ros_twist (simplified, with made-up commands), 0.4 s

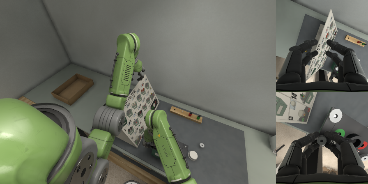R 358 83 960, 0 -1 -100, 47 -88 0, 13, tips 19 -14 147, 18 15 147, -18 15 147, -18 -15 146. L 585 303 1183, 33 6 -94, 34 -94 6, 22, tips 19 19 147, 18 -19 146, -18 -19 147, -18 19 146. Base. Camera 103 38 1651, 60 31 -74, 46 -89 0

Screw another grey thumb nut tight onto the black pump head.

right_twist: {linear: {x: -0.001, y: 0.001, z: -0.002}, angular: {x: 0.00, y: 0.01, z: 0.63}}
right_gripper: {position: 0.001}
right_thumb: {thumb_x: 0.000, thumb_y: 0.018, thumb_z: 0.000}
right_index: {index_x: 0.000, index_y: -0.017, index_z: 0.000}
right_middle: {middle_x: 0.000, middle_y: -0.014, middle_z: 0.000}
right_ring: {ring_x: 0.000, ring_y: 0.010, ring_z: 0.000}
left_twist: {linear: {x: 0.000, y: 0.000, z: 0.000}, angular: {x: 0.00, y: 0.00, z: 0.00}}
left_gripper: {position: 0.022}
left_thumb: {thumb_x: 0.000, thumb_y: 0.000, thumb_z: 0.000}
left_index: {index_x: 0.000, index_y: 0.000, index_z: 0.000}
left_middle: {middle_x: 0.000, middle_y: 0.000, middle_z: 0.000}
left_ring: {ring_x: 0.000, ring_y: 0.000, ring_z: 0.000}
cmd_vel: {linear: {x: 0.000, y: 0.000}, angular: {z: 0.000}}
